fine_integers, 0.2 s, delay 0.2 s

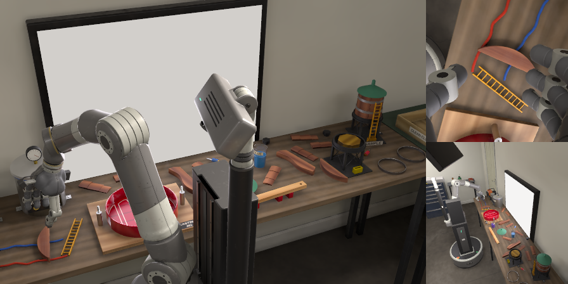R 334 -448 204, 29 -10 -95, 25 -95 17, 70, tips 0 -48 176, 30 45 178, 0 45 178, -30 45 178. Base. Camera 352 933 1226, -35 -78 -51, -91 40 1
33364,-44795,20363,29445,4182,4141,6970,0,-4772,17576,3034,4529,17789,0,4528,17789,-3034,4527,17789,0,0,0

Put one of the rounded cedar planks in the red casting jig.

31116,-50756,17256,28051,674,3438,6993,0,-4773,17585,3034,4536,17781,0,4536,17781,-3034,4536,17781,-2,0,2
